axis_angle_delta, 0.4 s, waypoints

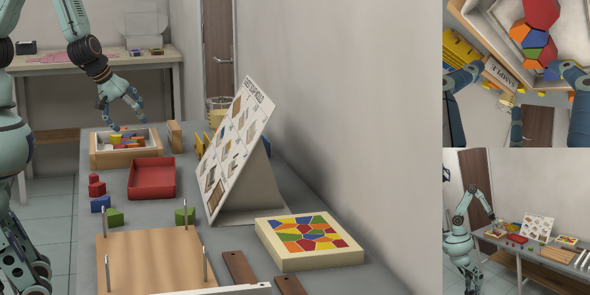R 396 -190 117, 51 17 -84, -38 92 -5, 102, tips 0 -59 146, 51 30 147, -51 30 147. Base. Camera 185 -2310 586, 21 94 -26, 97 -23 -3

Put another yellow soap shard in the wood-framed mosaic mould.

position: 4.8 4.7 0.8; rotation: -0.52 0.13 0.85 22.4; gripper: 6.9; thumb: 0.0 1.4 0.0; index: -1.7 -1.0 -0.6; middle: 1.7 -1.0 -0.6
base: 0.0 0.0 0.0
